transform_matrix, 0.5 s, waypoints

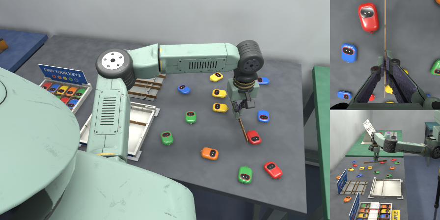R 714 -217 54, 5 0 -100, -39 92 -2, 1. Base. Camera 117 -201 736, 60 26 -75, 30 -95 -9
matrix: -0.918 -0.393 0.050 0.714 -0.394 0.919 -0.005 -0.217 -0.044 -0.024 -0.999 0.054; gripper: 0.001
base: 0.000 0.000 0.000

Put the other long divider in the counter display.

matrix: -0.627 -0.774 0.091 0.644 -0.777 0.629 -0.007 -0.036 -0.052 -0.075 -0.996 0.063; gripper: 0.000
